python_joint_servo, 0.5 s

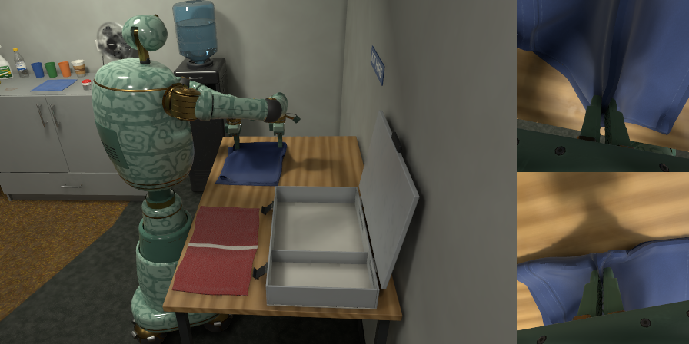R joints 80 30 -95 73 -127 89 -113, 547 -201 108, 3 -2 -100, -74 -67 0, 4. L joints 72 3 -92 85 96 -100 66, 408 -58 104, 4 -2 -100, -75 -67 -1, 7. Torso joints 391. Base. Camera -675 -1416 997, 57 64 -52, 73 -68 -5
right.servo_j([1.395, 0.519, -1.652, 1.270, -2.219, 1.553, -1.967])
right.gripper.move(0.004)
left.servo_j([1.255, 0.049, -1.604, 1.475, 1.683, -1.753, 1.153])
left.gripper.move(0.007)
torso.move(0.391)
base.move(0.000, 0.000, 0.000)

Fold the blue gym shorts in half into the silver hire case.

right.servo_j([1.468, 0.547, -1.657, 1.335, -2.204, 1.620, -1.971])
right.gripper.move(0.006)
left.servo_j([1.330, 0.060, -1.588, 1.533, 1.778, -1.809, 1.211])
left.gripper.move(0.004)
